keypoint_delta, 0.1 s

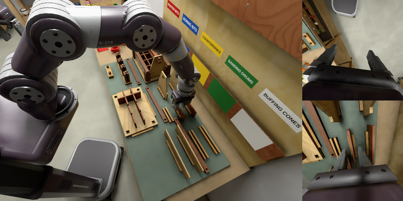R 142 606 370, 0 100 0, 92 0 38, 34. L -613 379 595, 0 100 0, -99 0 13, 94. Base. Camera 679, 0 83 55, 100 0 0

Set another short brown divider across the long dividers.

R500514500501501500501501500 L500500500500500500500500500 B500500500
